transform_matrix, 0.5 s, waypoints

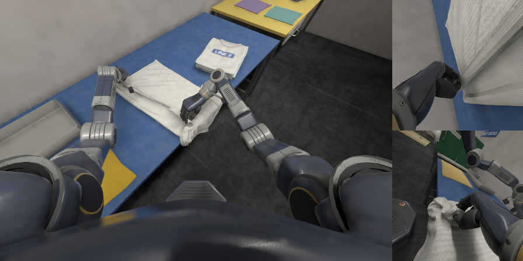R 452 36 45, -28 23 -93, -41 85 33, 0, tips 17 46 121, 22 62 127, 4 60 127, -13 52 122, -28 54 110. L 730 464 38, 21 63 -75, -93 37 5, 0, tips 15 -50 120, 20 -60 126, 3 -55 124, -13 -51 122, -27 -53 109. Base. Head 0 62. Camera 99 1 602, 47 0 -88, 0 -100 0
right matrix: -0.870 -0.407 -0.280 0.452 -0.473 0.850 0.233 0.036 0.143 0.335 -0.931 0.045; gripper: 0.000; thumb: 0.017 0.046 0.121; index: 0.022 0.062 0.127; middle: 0.004 0.060 0.127; ring: -0.013 0.052 0.122; little: -0.028 0.054 0.110
left matrix: -0.307 -0.929 0.209 0.730 -0.684 0.368 0.631 0.464 -0.662 0.050 -0.747 0.038; gripper: 0.000; thumb: 0.015 -0.050 0.120; index: 0.020 -0.060 0.126; middle: 0.003 -0.055 0.124; ring: -0.013 -0.051 0.122; little: -0.027 -0.053 0.109
base: 0.000 0.000 0.000
head: 0.001 1.082

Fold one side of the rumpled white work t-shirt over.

right matrix: -0.844 -0.361 -0.395 0.464 -0.499 0.800 0.333 0.028 0.196 0.479 -0.856 0.044; thumb: 0.021 0.078 0.101; index: 0.019 0.033 0.113; middle: 0.005 0.045 0.119; ring: -0.013 0.052 0.121
left matrix: -0.349 -0.920 0.180 0.730 -0.659 0.377 0.651 0.463 -0.667 0.109 -0.738 0.036; thumb: 0.021 -0.079 0.101; index: 0.020 -0.032 0.113; middle: 0.004 -0.043 0.119; ring: -0.013 -0.050 0.122
head: 0.001 1.080
